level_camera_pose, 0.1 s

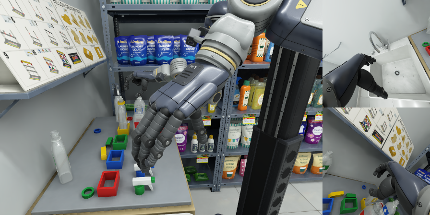R -133 213 760, -53 82 19, -78 -57 28, 43, tips 15 18 124, 24 75 125, 6 76 125, -10 40 66, -21 39 59. L 19 164 248, 0 100 0, 91 0 41, 96, tips 15 12 123, 21 -106 124, 4 -106 125, -13 -107 122, -28 -104 102. Base. Camera 563, 0 36 93, 100 1 0
R467553440447582519422443528043t500500500i500500500m500500500r500500500l500500500 L505541312500600500591500541096t500500500i500500500m500500500r500500500l500500500 B500500500

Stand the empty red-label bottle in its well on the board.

R467556444455586524424449541043
